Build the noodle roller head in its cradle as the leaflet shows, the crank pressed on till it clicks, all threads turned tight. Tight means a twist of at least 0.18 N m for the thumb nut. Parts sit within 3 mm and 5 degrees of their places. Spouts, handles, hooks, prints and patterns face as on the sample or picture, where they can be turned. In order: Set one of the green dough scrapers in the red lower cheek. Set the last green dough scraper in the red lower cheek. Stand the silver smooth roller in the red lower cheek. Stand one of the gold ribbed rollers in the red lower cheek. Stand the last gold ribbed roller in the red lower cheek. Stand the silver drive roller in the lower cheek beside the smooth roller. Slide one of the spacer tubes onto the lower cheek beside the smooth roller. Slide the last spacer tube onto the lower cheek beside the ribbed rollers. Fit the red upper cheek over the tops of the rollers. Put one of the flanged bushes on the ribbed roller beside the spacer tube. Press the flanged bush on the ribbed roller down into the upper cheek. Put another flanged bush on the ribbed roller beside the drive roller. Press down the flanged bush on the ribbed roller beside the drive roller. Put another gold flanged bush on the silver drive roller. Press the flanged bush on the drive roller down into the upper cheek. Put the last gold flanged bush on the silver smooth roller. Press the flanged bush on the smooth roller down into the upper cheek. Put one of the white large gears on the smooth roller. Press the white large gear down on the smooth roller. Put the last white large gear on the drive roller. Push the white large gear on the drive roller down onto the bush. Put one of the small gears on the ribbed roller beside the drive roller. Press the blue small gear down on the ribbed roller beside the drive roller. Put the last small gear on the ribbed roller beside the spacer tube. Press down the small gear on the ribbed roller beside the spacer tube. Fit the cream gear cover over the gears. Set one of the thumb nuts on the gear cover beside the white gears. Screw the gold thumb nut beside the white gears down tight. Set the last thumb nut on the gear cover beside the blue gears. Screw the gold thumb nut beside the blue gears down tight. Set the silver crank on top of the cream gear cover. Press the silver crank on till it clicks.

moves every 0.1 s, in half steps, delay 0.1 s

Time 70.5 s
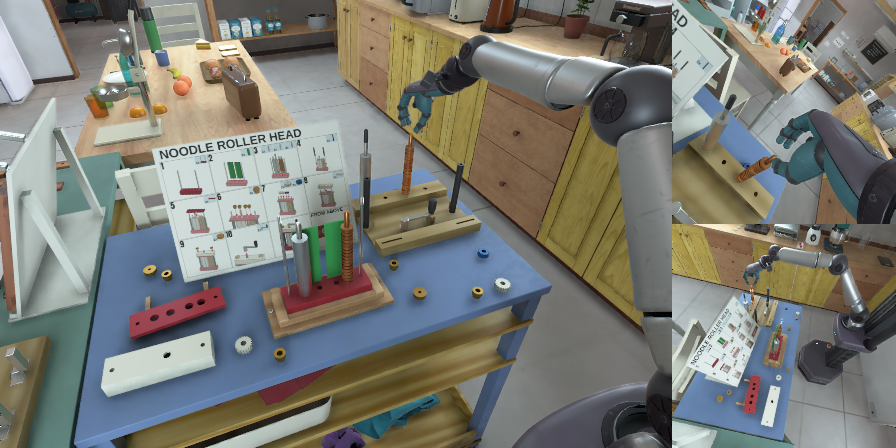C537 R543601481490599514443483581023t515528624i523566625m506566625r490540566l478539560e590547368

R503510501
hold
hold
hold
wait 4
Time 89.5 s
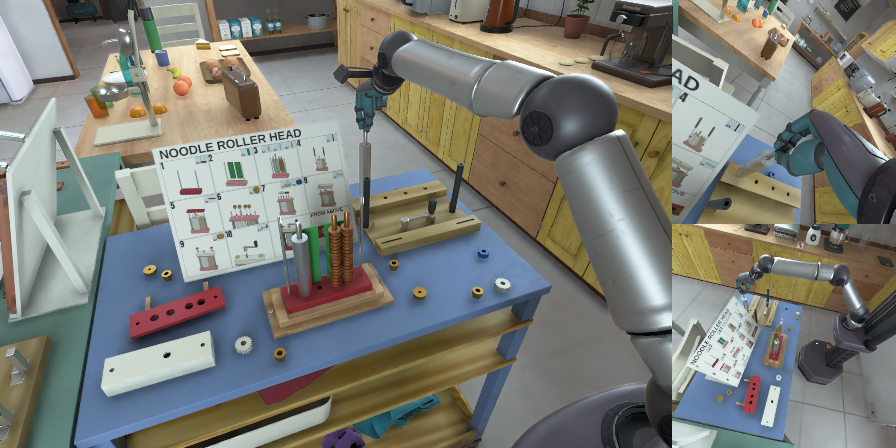C537 R514594471497599511475488596000t515540624i524555625m505554625r490543555l478541551e565546360

R518384462
R525394443
R533408423500498500500
R540426404
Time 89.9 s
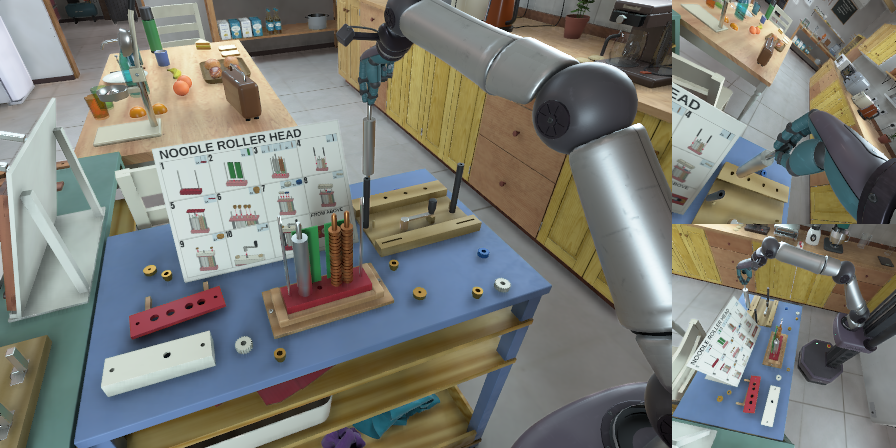C537 R516576467497599511475488596000t515540624i524555625m505554625r490543555l478541551e567541356

R549446389500496500500
R553464377
R556478370
R556486366500498500500
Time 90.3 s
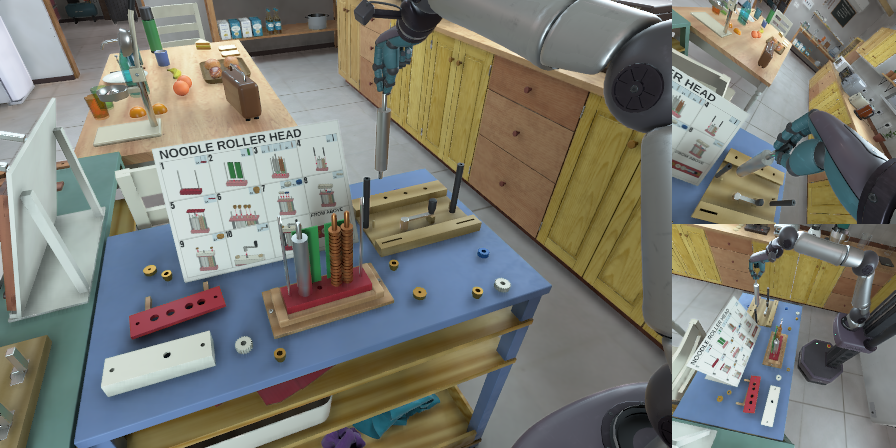C537 R524566450497599512474488596000t515540624i524555625m505554625r490543555l478541551e575528339

R552490363500496500500
R548492361
R542492360
R534494358497496499500
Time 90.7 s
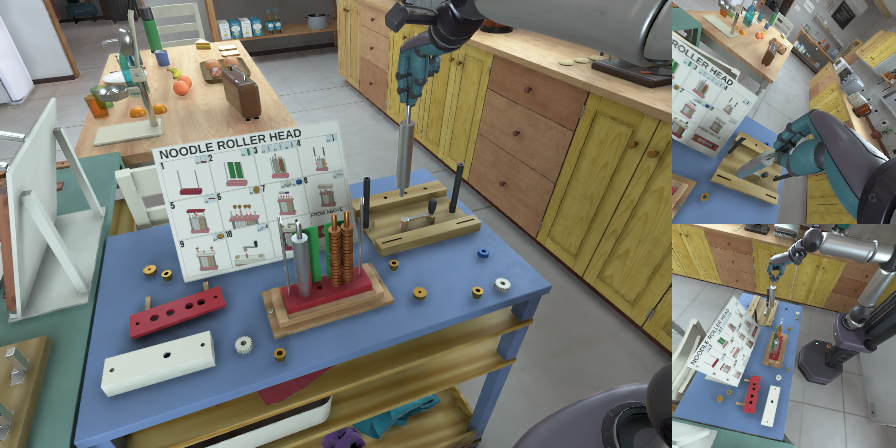C537 R532565428496599512472487595000t515540624i524555625m505554625r490543555l478541551e587519317

R522492359
R508492359497496499500
R493492358499496498500
R480492360
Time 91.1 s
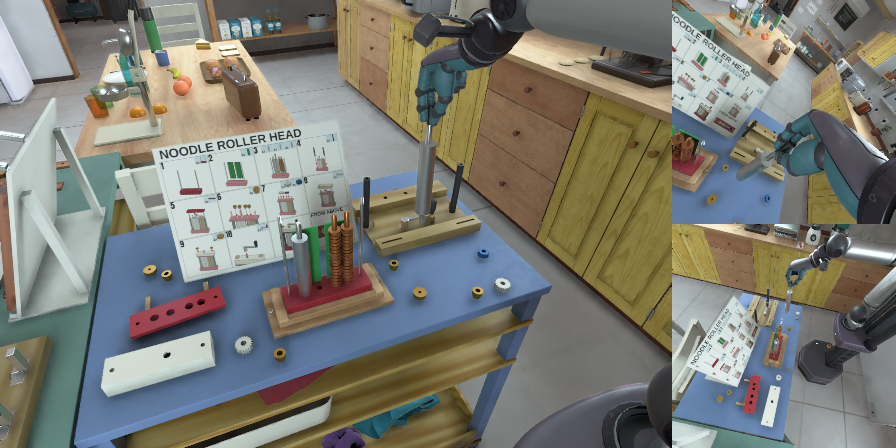C537 R537564404496599511470488595000t515540624i524555625m505554625r490543555l478541551e598517299

R463492364500496500500
R452492369
R437492374498496501500
R428496382
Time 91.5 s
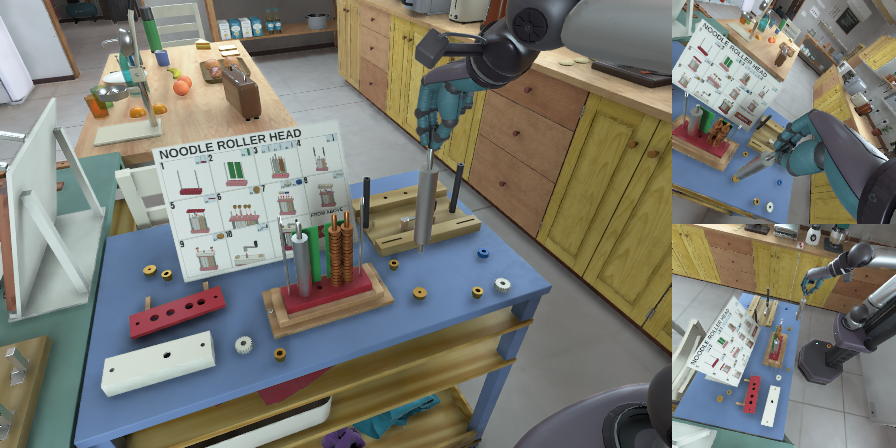C537 R532563381496599512468488594000t515540624i524555625m505554625r490543555l478541551e607519287

R418502396499496498500
R412510417
R409520445500496500500
R410532475
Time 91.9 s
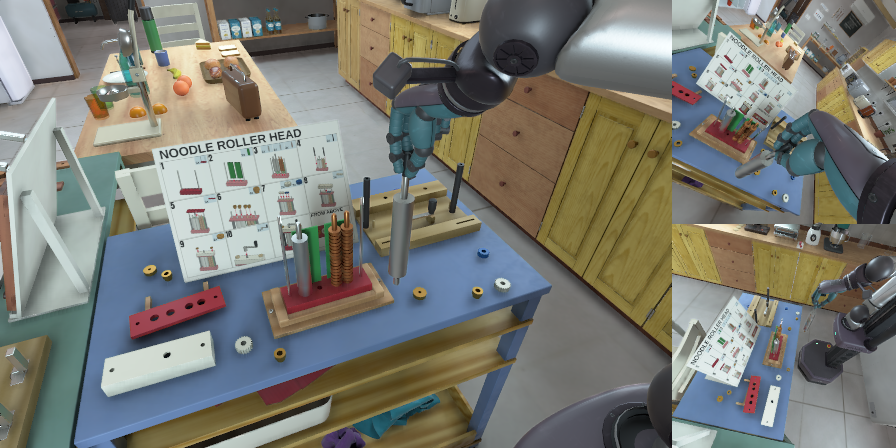C537 R519564363497599511467488594000t515540624i524555625m505554625r490543555l478541551e608519286

R414544511
R420554543
R430562572
R440568592
